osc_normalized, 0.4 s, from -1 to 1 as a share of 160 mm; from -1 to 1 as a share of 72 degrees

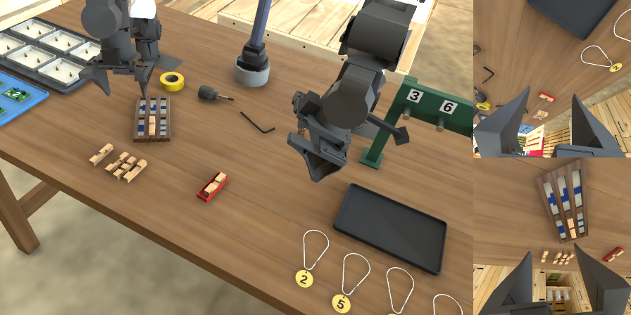R 330 -169 92, 24 14 -96, -41 91 3, 75. L 364 268 122, 8 -34 -94, 97 24 0, 75. Camera 865 284 593, -66 -23 -71, -40 91 9

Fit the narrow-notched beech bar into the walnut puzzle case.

[0.023, -0.429, 0.130, -0.005, 0.004, -0.126, -1.00, -0.002, 0.000, -0.001, 0.000, 0.000, 0.000, -1.00]
